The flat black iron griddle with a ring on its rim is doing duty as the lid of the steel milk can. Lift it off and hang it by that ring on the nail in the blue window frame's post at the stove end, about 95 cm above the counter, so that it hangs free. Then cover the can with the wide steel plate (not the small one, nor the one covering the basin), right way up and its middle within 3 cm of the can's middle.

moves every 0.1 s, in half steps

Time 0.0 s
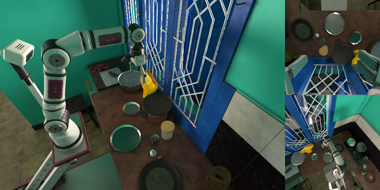C544 R488635432500600500457500590120e409578395

R499498498
R500506500
R501518504500498500500
R502538509500494500500
R502558513500492500497
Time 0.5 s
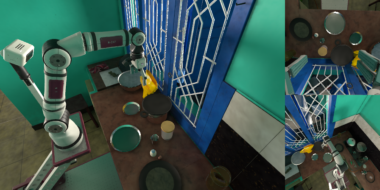C544 R489641433500600500454500589118e409578396

R503578518500490500500
R504592522500488500500
R504598522502488499500
R504600522502488499497
R504598522500486500500
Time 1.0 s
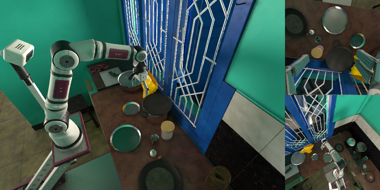C544 R490668439500600500445500583114e416581399

R505598524500486500500
R505596521502488499500
R505598521502488499500
R505598521500488500500
R504598522500488500496
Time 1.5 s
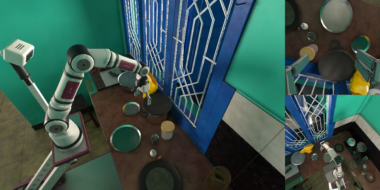C544 R492696446499600499435500576114e428589404

R503592520502488499500
R503580518502490499500
R504560512502492499500
R502540509502494499500
R499522506
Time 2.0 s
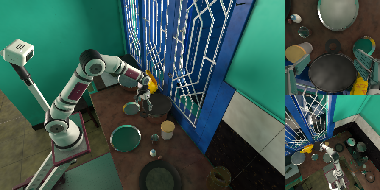C544 R493714450500600500429499571110e437597410

hold
hold
hold
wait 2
R499494498
hold
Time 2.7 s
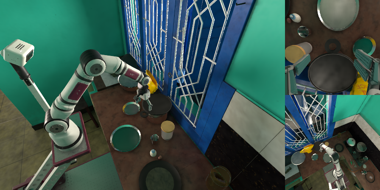C544 R493714450500600500429500571110e438598410

hold
hold
R499508498498500501500
R498520497497498502500
R498538497494498505500
R496552498494498505500
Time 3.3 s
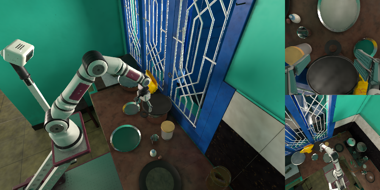C544 R493719449498600498428500570110e440600412

R497564500495500506500
R498564497495500506495
R498562497
R497554500498500501494
R497540500
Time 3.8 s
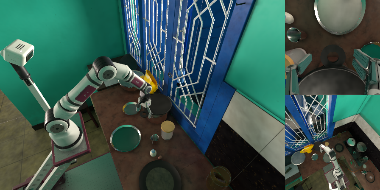C544 R492736449493600494428500570104e448611417

R499526498
R499512498
hold
hold
R500496500500500500460
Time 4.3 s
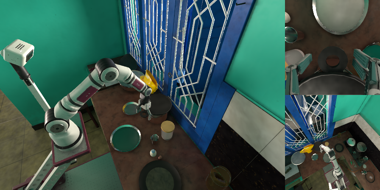C544 R492740449493600494428500570104e449614418

R500496500500500500460
R499496498500500500460
R499496498502500499460
R499496498500500500490
R499496498500500500490
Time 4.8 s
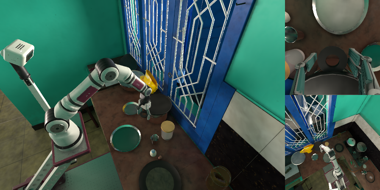C544 R492740449493600494428500570082e449614418

R499496498500500500490
hold
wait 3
R495492494502500499500
R489486488502500496500
R479486478507500492500
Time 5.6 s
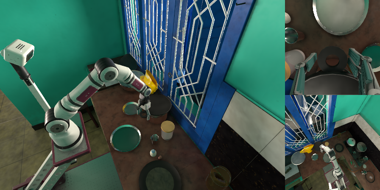C544 R491740448494600494428500570082e448612417

R470488470510500490500
R466492463510500490500
R467494465510500490500
R475498473508500494500
R485502483
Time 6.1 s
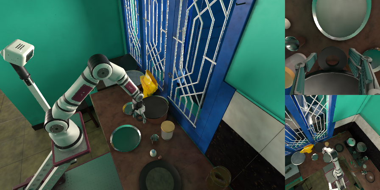C544 R484739441503600503428500569083e444604411

R492502493502500499500
hold
hold
hold
R498500497500500500521
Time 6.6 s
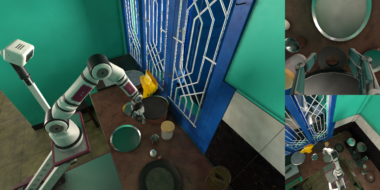C544 R483740440504600504428500569082e444604411

hold
hold
hold
R500496500
hold
R500490500
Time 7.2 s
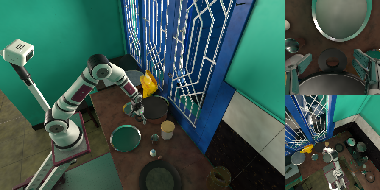C544 R483740440504600504428500569104e444604410

R500478500
R498458501497500500500
R495438504493502498500
R490434510485504496492
R486450515475508493500
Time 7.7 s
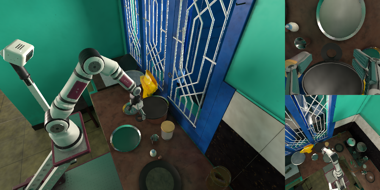C544 R482727441506600496430507571099e436597412

R484466519468508491486e450492571
R483472520465508489500
R484474519465510486493
R486480518468510486500
R485482516465508486493
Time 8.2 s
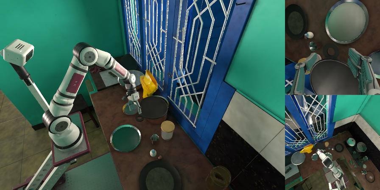C544 R477721446515593465438536570080e423597431

R485486516467508485500
R485490516468508484493
R486494515468506484500
R488496514467506482494
R488500514469506481500
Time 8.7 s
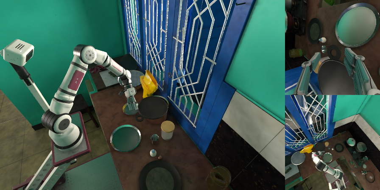C544 R474719451525574438451565558064e415607450

R488504511470506480493
R488508511469504481500
R490512510470504480493
R490518510469504478500
R493520508471504477494
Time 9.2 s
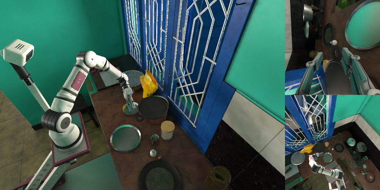C544 R471723454533548419468587538048e409624466

R495522506472502478500
R494522505473502480495
R494522502477502482500
R496518501482500486500
R497512500487500489500
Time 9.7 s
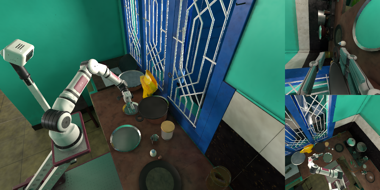C544 R470729456537525411483597520040e405645476

R500504500492500493500
R500500497
R500498497500500500497
hold
hold
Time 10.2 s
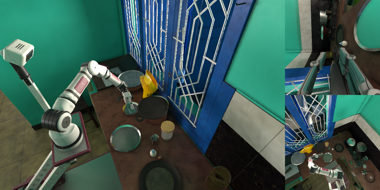C544 R470730456538521410486598517037e404649477

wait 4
R500498497
hold
hold
hold
R502502499498500497500
R503508500492498493500
R507518502487498489500
R511524505484500485500
